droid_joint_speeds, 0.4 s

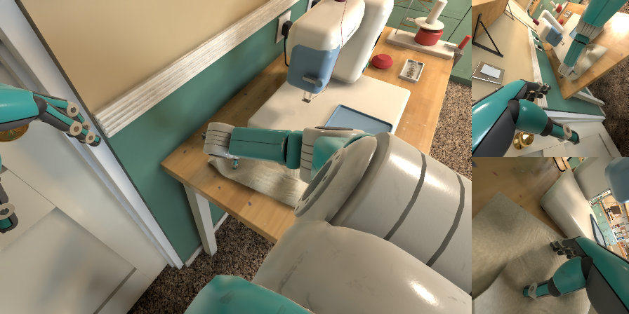R joints 16 51 -30 80 19 -90 119, 271 -379 770, 0 -1 -100, -22 -97 1, 63, tips 11 -6 81, 14 70 82, 3 70 83, -8 70 80, -19 68 67. L joints 93 12 -53 115 87 -91 26, 246 -67 1110, 0 0 -100, -26 97 0, 63, tips 10 8 81, 14 -69 82, 3 -70 83, -8 -70 80, -19 -69 68. Torso joints 373. Head -55 52. Camera 80 -63 1256, 35 -50 -79, -82 -57 0

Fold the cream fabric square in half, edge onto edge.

[0.02, 0.04, -0.05, -0.03, -0.03, 0.20, -0.22, 0.00, -0.004, -0.003, 0.000, 0.000, 0.000, 0.000, -0.001, 0.004, -0.001, 0.000, 0.000, 0.000, 0.000, 0.000, 0.000, 0.00, 0.00, 0.00, 0.00, 0.00, 0.00, 0.00, 0.00, 0.000, 0.000, 0.000, 0.000, 0.000, 0.000, 0.000, 0.000, 0.000, 0.000, 0.000, 0.000, 0.000, 0.000, 0.000, 0.000, 0.00, 0.00]
